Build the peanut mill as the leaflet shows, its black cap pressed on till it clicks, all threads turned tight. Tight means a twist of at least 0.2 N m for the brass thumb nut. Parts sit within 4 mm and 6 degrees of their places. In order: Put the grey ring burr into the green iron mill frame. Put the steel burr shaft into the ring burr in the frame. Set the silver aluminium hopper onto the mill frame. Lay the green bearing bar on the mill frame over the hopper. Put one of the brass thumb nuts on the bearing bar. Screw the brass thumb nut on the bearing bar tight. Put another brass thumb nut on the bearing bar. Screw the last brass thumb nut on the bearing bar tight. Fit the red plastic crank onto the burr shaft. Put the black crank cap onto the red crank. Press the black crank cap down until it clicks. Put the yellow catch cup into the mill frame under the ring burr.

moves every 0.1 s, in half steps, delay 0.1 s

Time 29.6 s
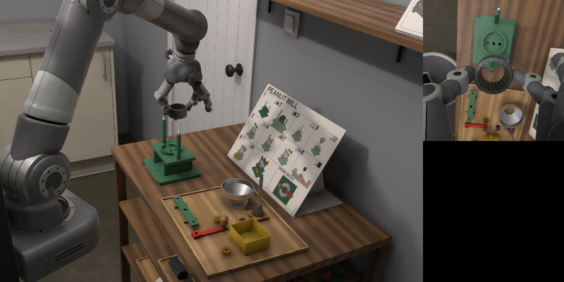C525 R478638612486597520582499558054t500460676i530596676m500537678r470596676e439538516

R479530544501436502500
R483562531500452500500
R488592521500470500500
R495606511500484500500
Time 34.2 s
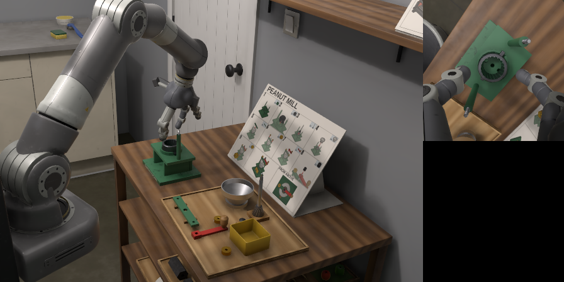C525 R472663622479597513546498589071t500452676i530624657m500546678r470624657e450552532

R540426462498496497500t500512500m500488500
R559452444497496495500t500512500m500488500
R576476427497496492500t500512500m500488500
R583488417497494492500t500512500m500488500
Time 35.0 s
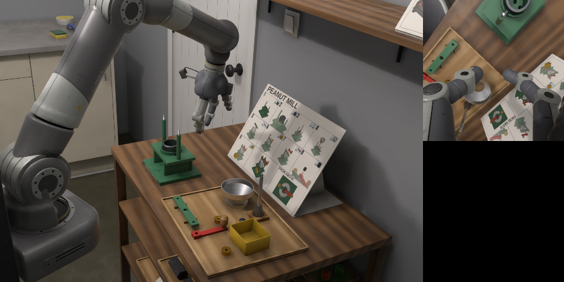C525 R502644593488599510539496592029t500472676i530624658m500524677r470624658e451542515

R588492413496494491500t500512496i500495504m500483494r500495504
R587494415497494492500t500502500i500499500m500497500r500499500
R588494413499494491500t500507498i500496503m500490497r500496503
R587494415498494490500t500496502i500504497m500510504r500504497
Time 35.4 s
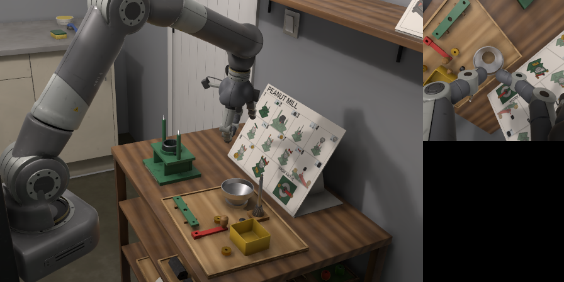C525 R521643574494600508534494594014t500478674i530621659m500515675r470621659e454541508

R580500419498494490500
R570514429499494491500
R552536449498496494500
R531554468
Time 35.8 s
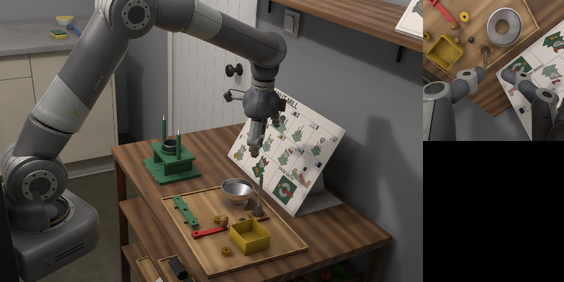C525 R538644557500600507529493595024t500475675i530625657m500523678r470625657e459541503

R515552487
R505538497500500497500
R499520498
hold
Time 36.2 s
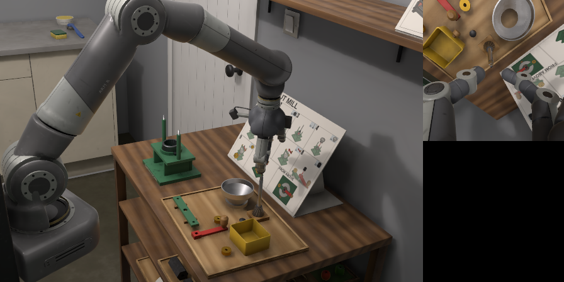C525 R542654554501600507529493595025t500475676i530625657m500523678r470625657e463544503

hold
hold
R500510500
R500526500
R500542500
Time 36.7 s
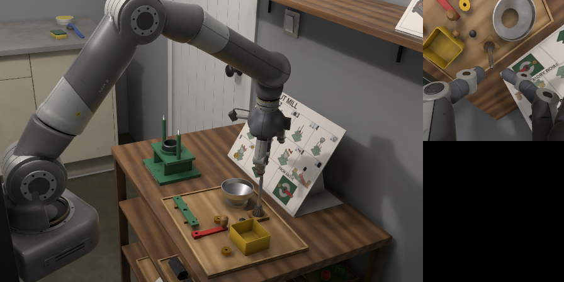C525 R541655554502600507529493595025t500475676i530625657m500523678r470625657e464544503

R500552500500498500500
R500556500
R500554497
R502548499
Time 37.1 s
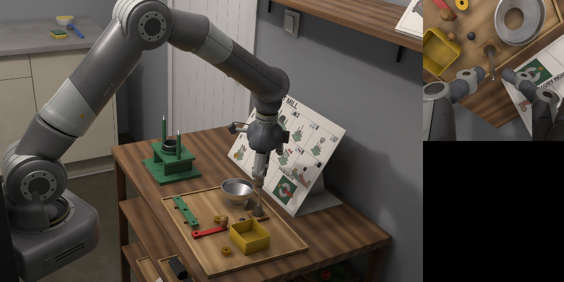C525 R541666554501600507528493596025t500475676i530625657m500523678r470625657e467548505

R500542500
R498528501
R497518500
R499508498
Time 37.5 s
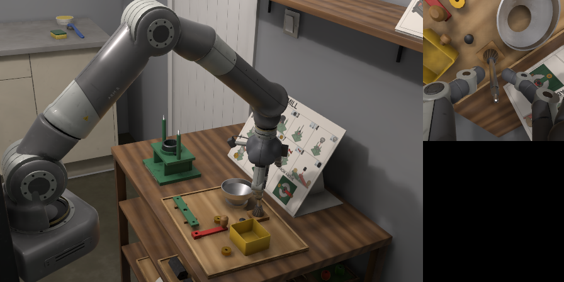C525 R542675554502600507528493596025t500475676i530625657m500523678r470625657e471551507

hold
hold
Rt500504500m500495500
hold
Rt500504500m500495500
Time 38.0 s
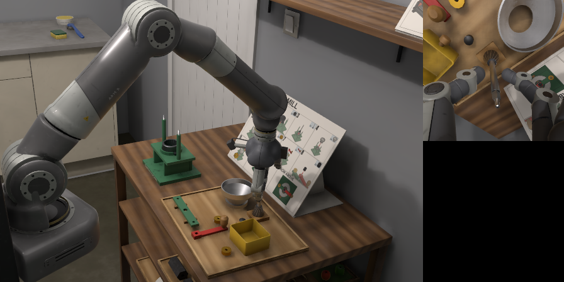C525 R541676553502600507528493596024t500475676i530625657m500523678r470625657e471551507

Rt500504500m500495500
Rt500504500m500495500
Rt500504500m500495500
Rt500504500m500495500
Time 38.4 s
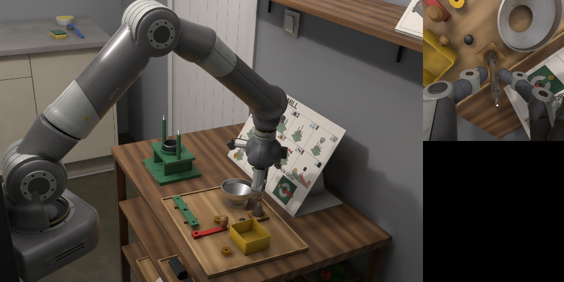C525 R541676553502600507528493596013t500480676i530625657m500516678r470625657e471551507

Rt500504501m500499500
Rt500499500m500498499
Rt500508496i500498502m500485493r500498502
Rt500517492i500494505m500471485r500494505
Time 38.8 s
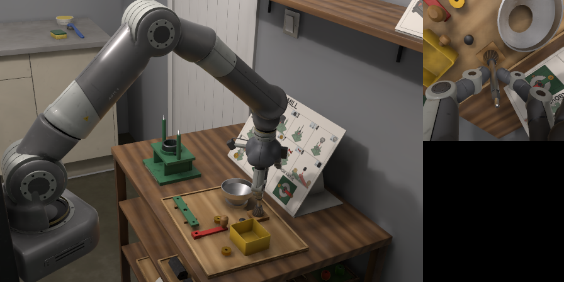C525 R541676553502600507528493596009t500483676i530625657m500515679r470625657e471551507

Rt500524488i500491508m500463479r500491508
Ri500492507m500465480r500492507
Ri500492506r500492506
Ri500492506r500492506
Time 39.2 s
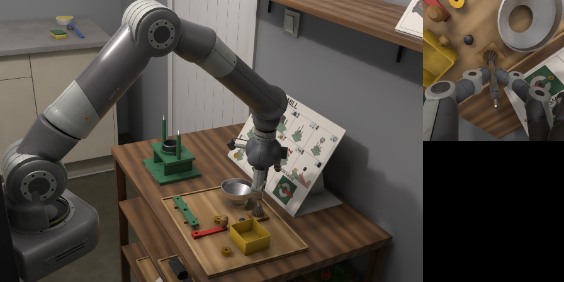C525 R541677553502600507528493596004t500484675i530617663m500511677r470617663e471551507

Ri500494504r500494504
hold
hold
hold
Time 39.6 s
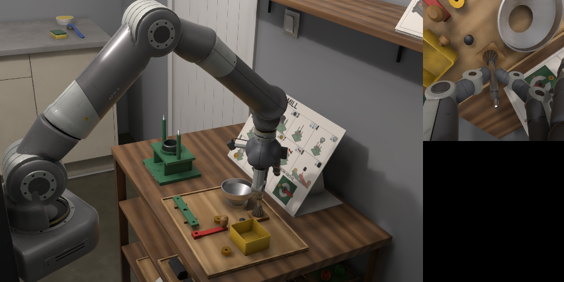C525 R541677553502600507528493596004t500484675i530606671m500511677r470606671e471551507

R500496500
hold
Ri500504498r500504498
hold
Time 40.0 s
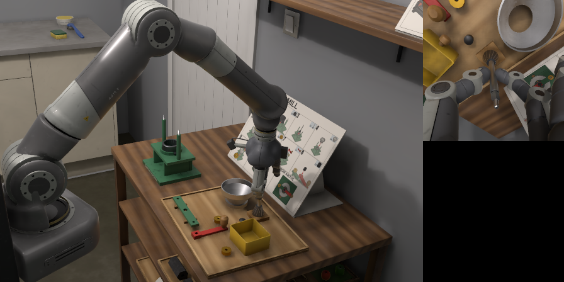C525 R542676553502600507528493596004t500484675i530604673m500511677r470604673e471551507

hold
R500484500
R500466500i500499500r500499500
R497442502
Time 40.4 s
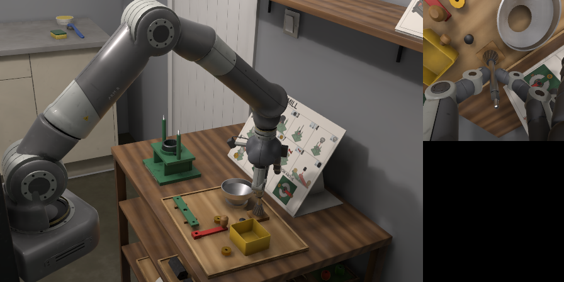C525 R542675554502600507528493596004t500484675i530607671m500511677r470607671e470551506

R492422506500496500500t500523488i500497502r500497502
R479412522500486500500i500495503r500495503
R459416539498474501500
R438432561498460501500i500498501r500498501
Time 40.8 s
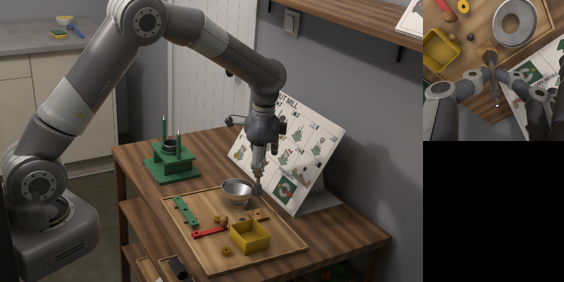C525 R538657557502600507521493598004t500484675i530603673m500511677r470603673e464545504

R425448575500452500500t500523489i500499500r500499500
R420456581500448500500
R420456581500446500500i500498501r500498501
R420458581500446500500i500497501r500497501
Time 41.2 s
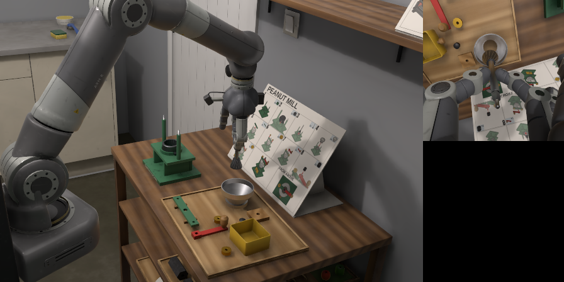C525 R522646573500600507484493598004t500484675i530601674m500511677r470601674e456540505

R420458581500448500500
R417458580498448501500
R417458580498448501500i500496501r500496501
R420458581501448502500
